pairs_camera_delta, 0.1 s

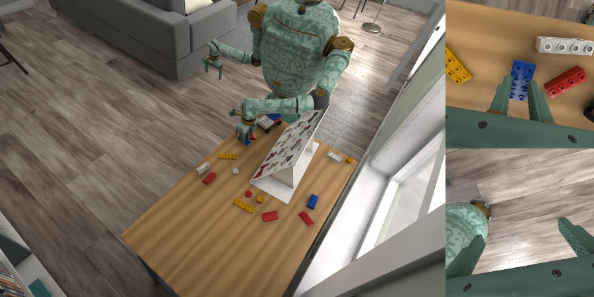R -65 -518 1785, -7 63 77, -77 -52 36, 110. L 110 -50 1287, -6 64 77, 67 -54 50, 25. Base. Camera 1741, 6 -63 -78

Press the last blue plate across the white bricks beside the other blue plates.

R: position x=+0 y=+0 z=+0 | L: position x=+10 y=-31 z=-25 rotation rx=+0.1 ry=+0.0 rz=-0.1 grip=-25 | base forward=+0 left=+0 turn_left=+0.0
